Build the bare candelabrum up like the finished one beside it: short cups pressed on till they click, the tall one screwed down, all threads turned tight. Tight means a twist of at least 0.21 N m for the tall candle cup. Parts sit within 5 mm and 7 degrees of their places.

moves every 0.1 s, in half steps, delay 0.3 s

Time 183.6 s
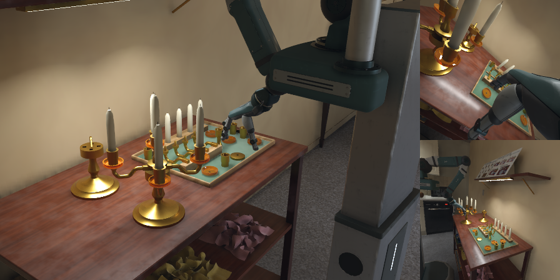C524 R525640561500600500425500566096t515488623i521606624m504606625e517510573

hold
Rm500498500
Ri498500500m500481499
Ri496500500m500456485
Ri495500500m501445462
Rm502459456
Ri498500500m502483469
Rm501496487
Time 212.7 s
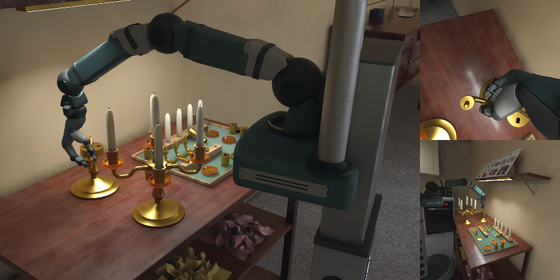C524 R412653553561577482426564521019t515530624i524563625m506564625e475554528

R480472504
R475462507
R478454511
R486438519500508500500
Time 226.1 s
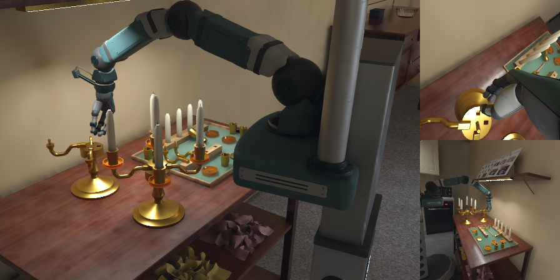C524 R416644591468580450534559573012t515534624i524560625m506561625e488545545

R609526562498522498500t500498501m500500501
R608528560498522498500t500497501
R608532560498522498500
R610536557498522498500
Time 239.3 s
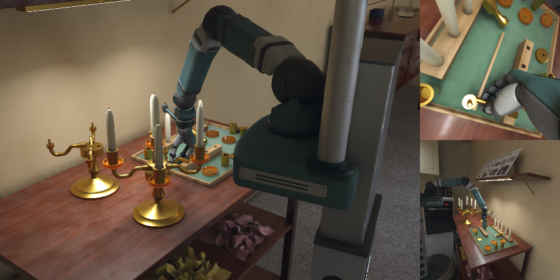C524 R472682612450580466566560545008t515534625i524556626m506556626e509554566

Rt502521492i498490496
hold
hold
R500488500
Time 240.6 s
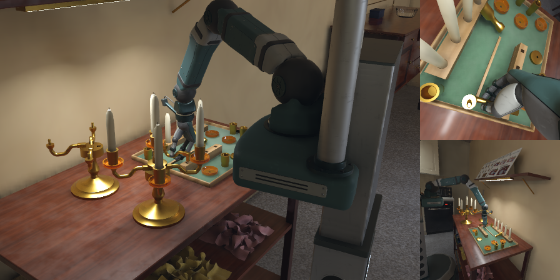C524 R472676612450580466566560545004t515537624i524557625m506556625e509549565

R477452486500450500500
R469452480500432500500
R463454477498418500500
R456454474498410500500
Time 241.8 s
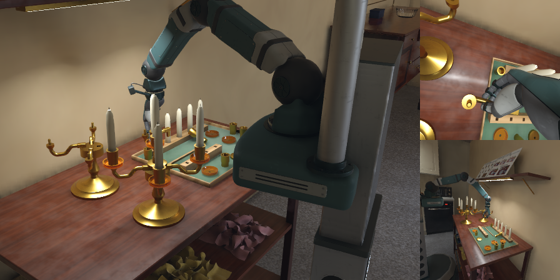C524 R455654598533579448458562567004t515537624i524557625m506556625e499541554

R464478463498406500500
R466478462498406500500
R466480462496408501500
R468482462496406499500
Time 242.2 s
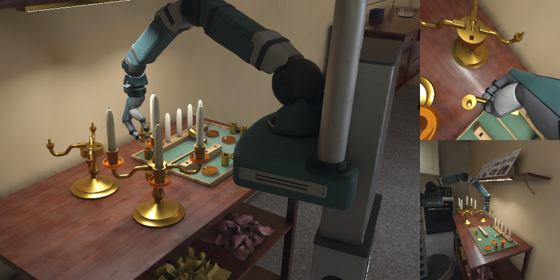C524 R448649592557579476427562530004t515537624i524557625m506556625e494541549

R468484462496406501500
R470484461496406501500
R472488461496406501500
R472494465496408501500i498489496
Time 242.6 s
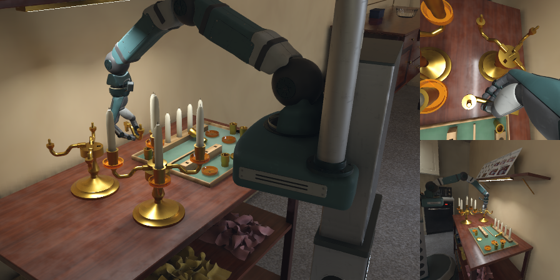C524 R440645585558579521428562469004t515537624i524557625m506556625e489539541

R473500469496418501500
R478506474496430501500
R486516482498448500500
R491522487498466500500
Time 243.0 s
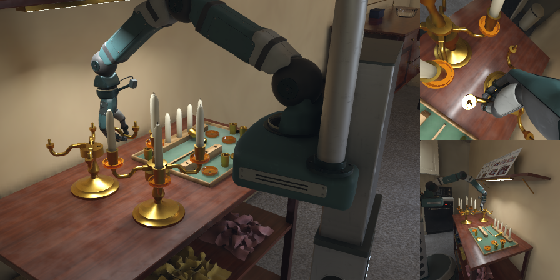C524 R432644578533580550462560430004t515537624i524556625m506556625e486536535

R497516495498484500500
hold
R500498500500500500500
R500498500500500500500
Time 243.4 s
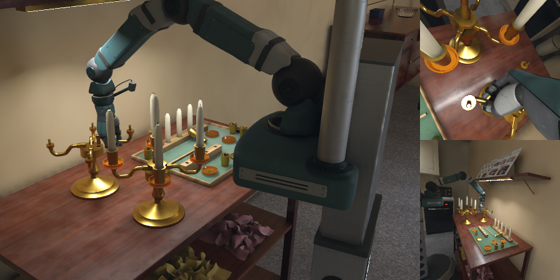C524 R430647575519581556483559421004t515537624i524556625m506556625e484537533

hold
R499500504500504500500
R497498507500508500500
R499498504500508500500i497488495m500492496
R500500502
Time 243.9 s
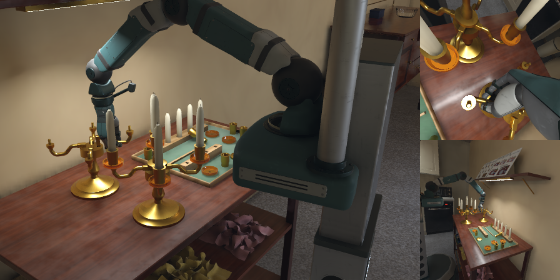C524 R429647576519581556482559421004t515537624i524556625m506556625e484538533

R500500500500500500500
hold
hold
R500502500
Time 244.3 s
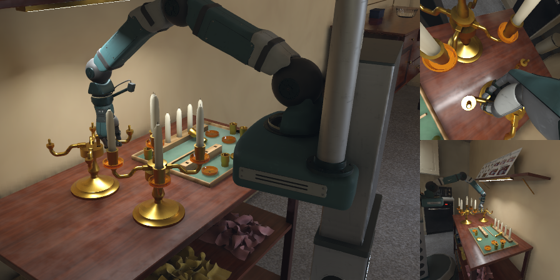C524 R429647576521581556480559422004t515537624i524556625m506556625e484538534

R500506500
R500506500
R500504500
R500504500500502500500
R502504500
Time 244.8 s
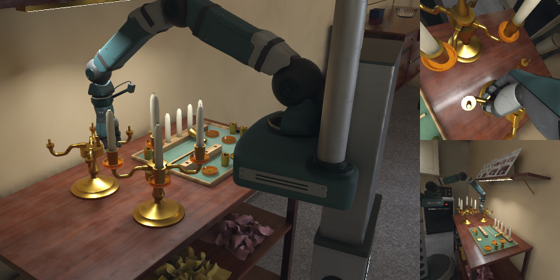C524 R429648576521581556480559422004t515537624i524556625m506556625e484539534

R500504500
R500504500
hold
hold
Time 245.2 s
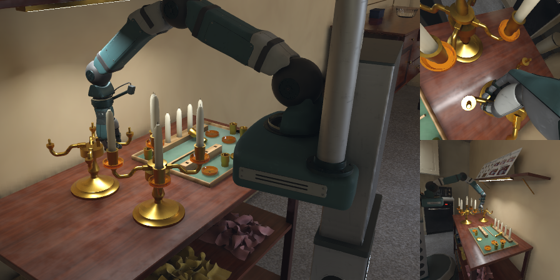C524 R429649576521580555479559422004t515537624i524556625m506556625e483540534

hold
R500502500
R500504500
R500506500500500502500
R500506500
R502506500
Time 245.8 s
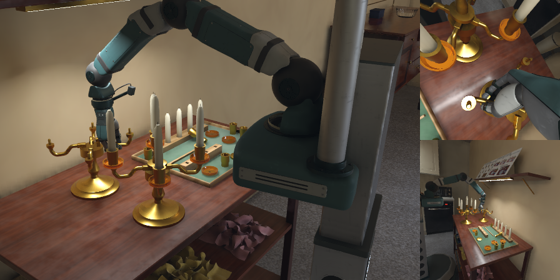C524 R429650576521580555479559422004t515537624i524556625m506556625e483540534

R502506500
R500506500
R500506500t502514495i498491497m500494498
R500506498t501505499i499497499m500498499
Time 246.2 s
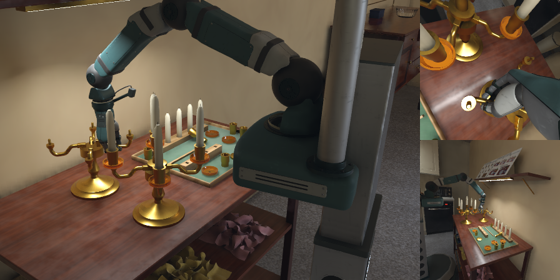C524 R429651576520580556479559422004t515537624i524556625m506556625e483541534

R500504500t500499500i500501500m500501500
R500502500t500497500i500503500m500503500
Rt500495500i500505500m500504500
Rt500494500i499506500m500506500
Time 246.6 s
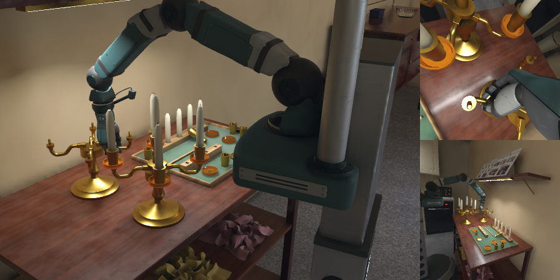C524 R429653576521580556479559422005t515537624i524557625m506556625e483542534

Rt500496500m500505499
Ri500502500
Rm500501500
R500496498m500499500
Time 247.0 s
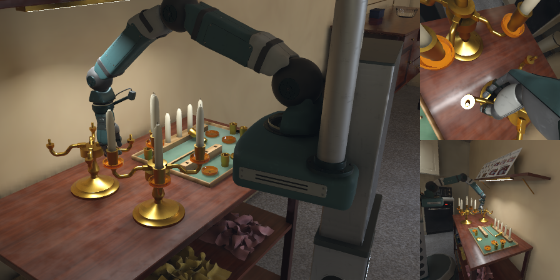C524 R429653576521580556479559422015t515532624i524562625m506562626e482542535

R498486490500498500500
R494472481500496500500
R493462477
R498450478
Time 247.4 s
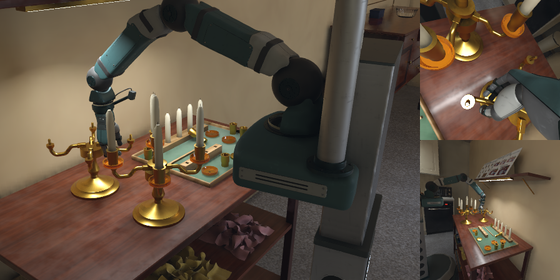C524 R429653576521580556479559422019t515530624i524564625m506565625e483542534

R516432491503512504500
R538416505506530507500t500494500i500506500m500506500
R564416526507550513500t500482500i500518500m500518500
R585428544508566517500t500475500i500524500m500524500
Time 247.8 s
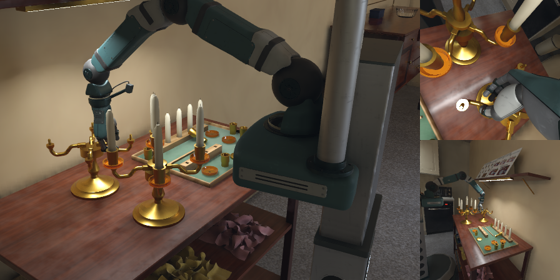C524 R428644572520580556480559422019t515530624i524564625m506564625e486532530

R599444557508578519500
R605460564506582519500
R606476570506584521500m500503500
R609488574507586523500
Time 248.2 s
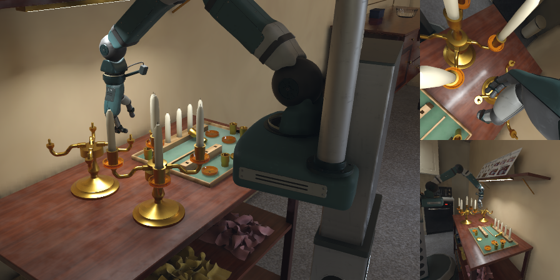C524 R444627578533580550445559441058t515511625i524584626m506584625e501515530

R611500575507586523500
R613510575505584524500
R611520575507584525500
R612526577508582527500
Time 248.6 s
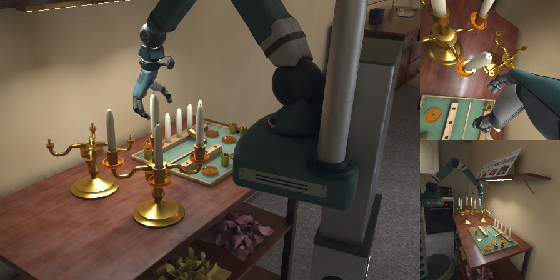C524 R464623589544584532416551483070t515504624i524589626m506589625e513508532

R613534575508580527500
R611542573508578527500
R609552572510574527500
R608560570510570527500
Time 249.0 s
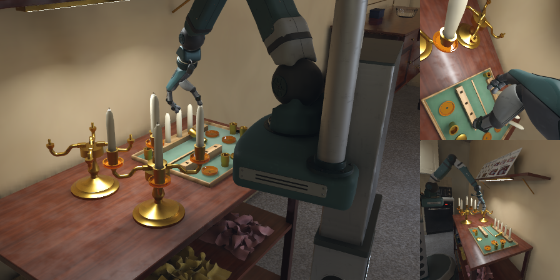C524 R490627606539592507417532546070t515504624i524589625m506589625e527506540

R603566565511566526500
R598572562511562526500
R589580555511554522500
R577582548510546520500
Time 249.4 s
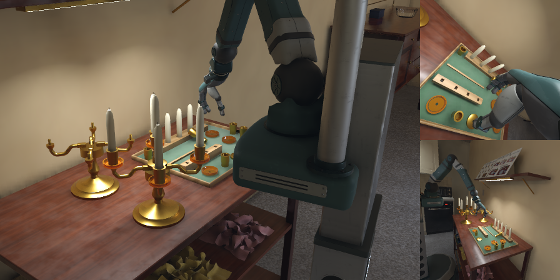C524 R509637617523597496444516581070t515504624i524589625m506589625e533510548

R553572532509530513500
R532554518506516507500
R514532507
hold
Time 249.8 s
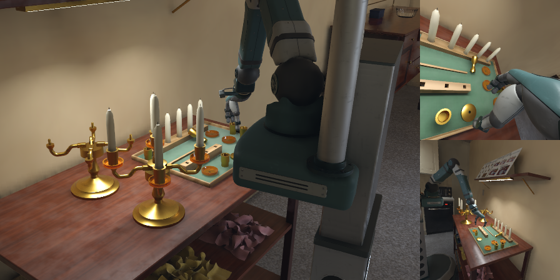C524 R526653629503600498480503598070t515504624i524589625m506589625e540522561

hold
R502500500500500500500
hold
Rt501499500i499503500m500495499
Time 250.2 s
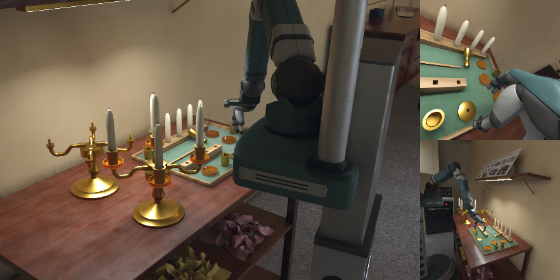C524 R530660631500600500488500599070t515504624i524589625m506589625e542528566

Rt500494500i496508500m499478491
Rt500488500i493513499m499459470
Rt500486499i493513498m500463456
Ri495508498m501480461
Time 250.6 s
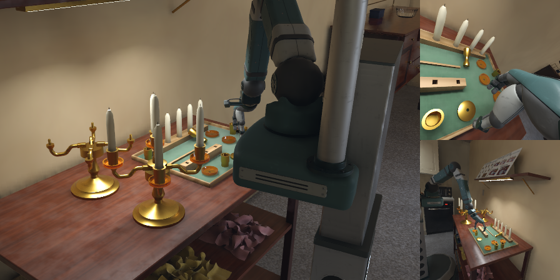C524 R530660631500600500488500599070t515502624i523593626m506581623e542528566

hold
hold
hold
hold
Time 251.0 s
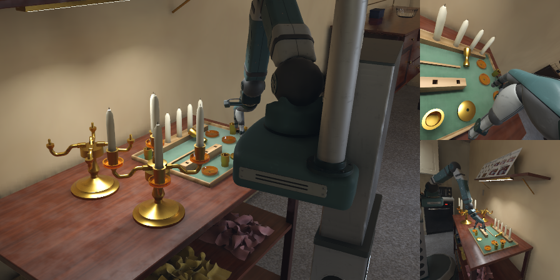C524 R530660631500600500488500599071t515489623i516605624m506544576e542528566

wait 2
R500506500t500504501i500492502
R500510500t500511501i500482502
R498516500t500515501i500483501
R498520500t500512500
R500524500t500505500
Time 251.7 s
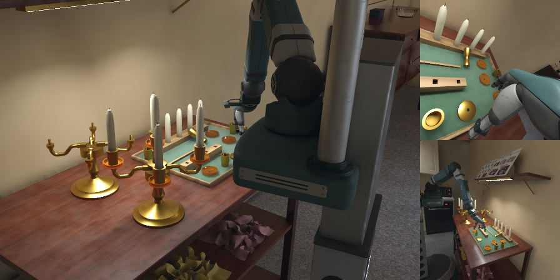C524 R530661631500600500488500599067t515491624i515601625m506544575e542528566

R500524500t500505500i500494500m500500499
R500526500t500503500i500499500
R500524500t500507500i500494500
R500522500t500501500i500503500
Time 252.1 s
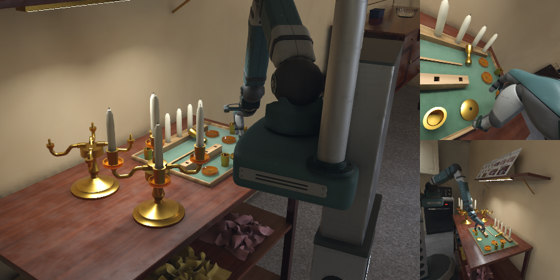C524 R530666631500600500488500599046t515504624i515587625m506544575e542532568

R500518502
R500514500m500500501
R500510500i500501500
hold
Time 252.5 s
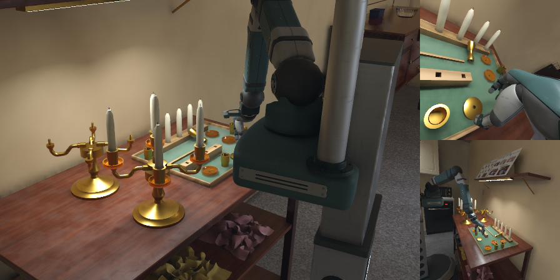C524 R530671631500600500488500599041t515508625i515585625m506544574e541537571

R500502500
hold
hold
R498516500
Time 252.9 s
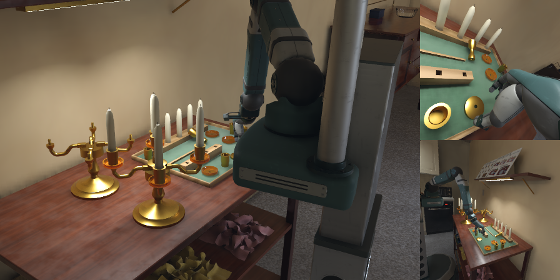C524 R530672632500600500488500599043t515507625i515586625m506544575e541538571

R498534500498500500500
R498542500
R500538500
R500532500
R500526500
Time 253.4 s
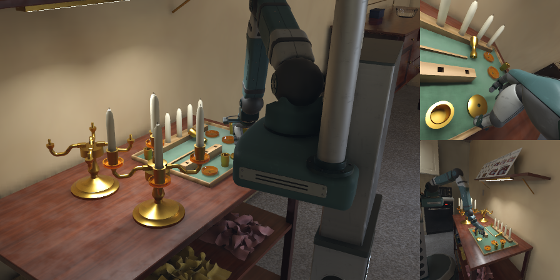C524 R530678632500600499488501599043t515507625i515586625m506544575e541543573

R500516500
R500504500
hold
Rt500504500i500494500
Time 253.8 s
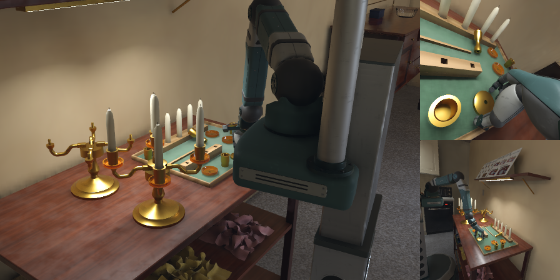C524 R530684632500600499488501599043t515507625i515586625m506544575e541548575

hold
Ri500494500
Rt500503500i500495500
Rt500503500i500495500
Rt500503500i500501500
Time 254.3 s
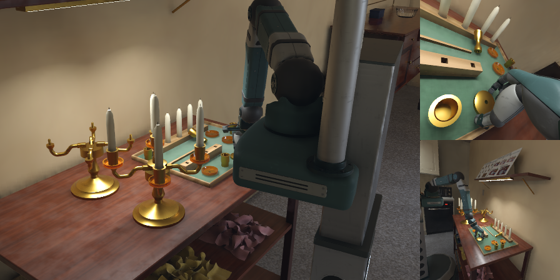C524 R530684632500600500488500599037t515511625i515581625m506544575e541548575

Rt500502500i500497500m500500499
Rt500508499i500491499m500500497
Rt501513498i501484498
Rt501515498i502484497m500500497
Rt501517498i502483497m500500497
Rm500500497
Rm500500497
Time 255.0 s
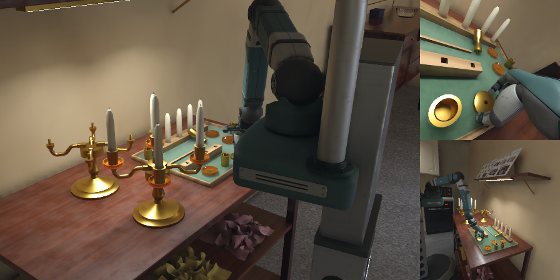C524 R530684632500600500488500599033t515513624i515578625m506544572e540548575

Rm500500497
hold
R500498500m501500497
R498482500
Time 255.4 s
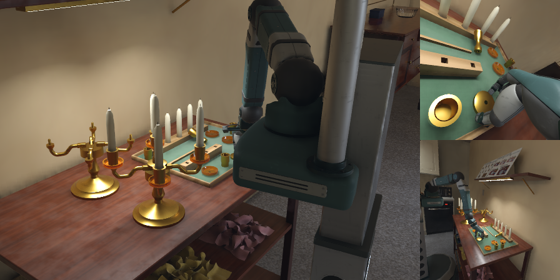C524 R530684632500600500488500599032t515513624i515577625m506544567e541548575

R490462502500498500500m500500497
R466444505500494500500
R438436507500488500500
R409434504500482500500
R392438502500480500500
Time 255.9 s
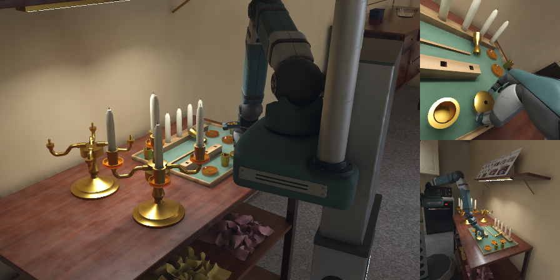C524 R528679632500600499487501599032t515513624i515577625m506544564e539542573

R383440495500478500500
R379444488500478500500
R378446480500478500500
R379450476500478500500
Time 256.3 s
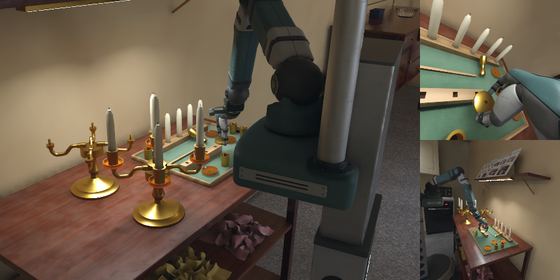C524 R509665633500600500474500597032t515513624i515577625m506544563e529533566

R379452470500478500500
R380452463500478500500
R381454455500478500500
R384456450500478500500
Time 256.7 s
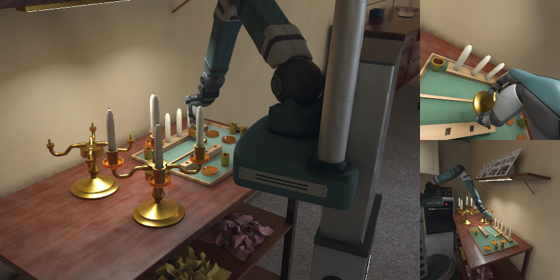C524 R487655630500600500460500592032t515513624i515577625m506544563e521529561

R384458444500478500500
R388458439500478502500
R392462430500478500500
R393464424500476500500
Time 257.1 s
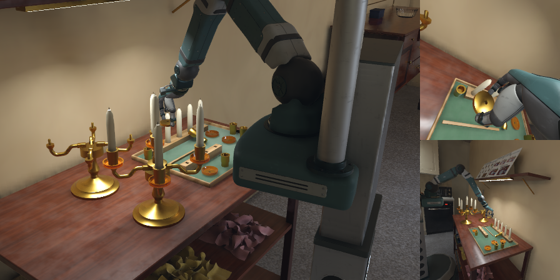C524 R459645620501600499443501582032t515513624i515577625m506544563e510525551

R398468419500478500500
R403472414500478502500
R405474407500478500500
R411480404500478500500
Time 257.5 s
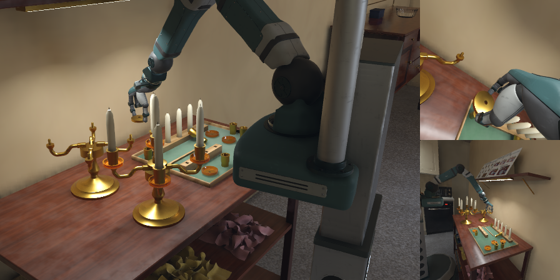C524 R437637606501600500430501571032t515513624i515577625m506544563e502522542

R419490402500478500500
R432500406500480500500
R452514426500486500500
R472522453500492502500
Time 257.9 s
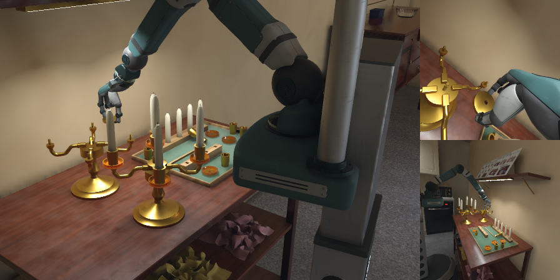C524 R420633590501600500421501561032t515513624i515577625m506544563e497522535

R487518476
hold
R500498498500500500500
R500498500
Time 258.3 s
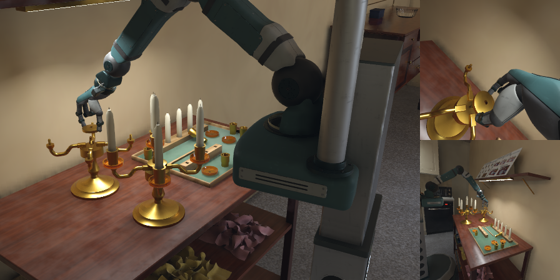C524 R409636574500600500414500551032t515513624i515577625m506544563e491524530

hold
R500504500
R500508500
R502510500498502500500
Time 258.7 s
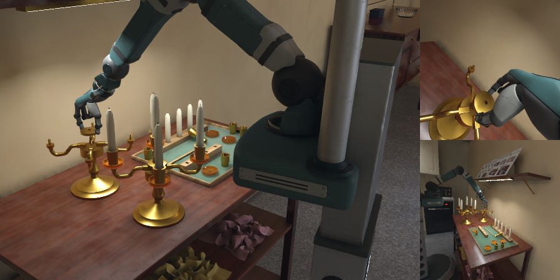C524 R409636574500600500414500551032t515513624i515577625m506544563e491524529

R502510500
R502510500
R502510500
R502510500
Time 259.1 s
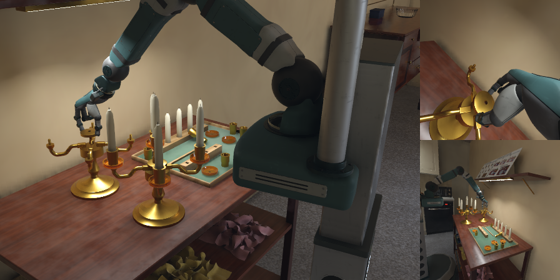C524 R409638574500600499414500552032t515513624i515577625m506544563e491525530

R502510500
R500510500
R500512500
R500512500
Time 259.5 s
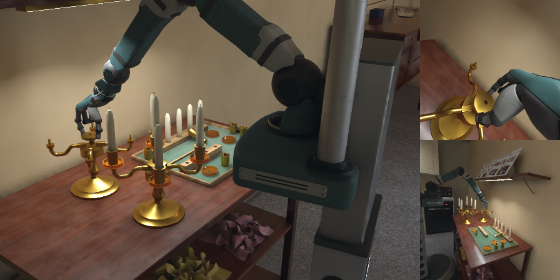C524 R409640574500600499414500552032t515513624i515577625m506544563e490526530

R500510500
R500510500
hold
R502502500
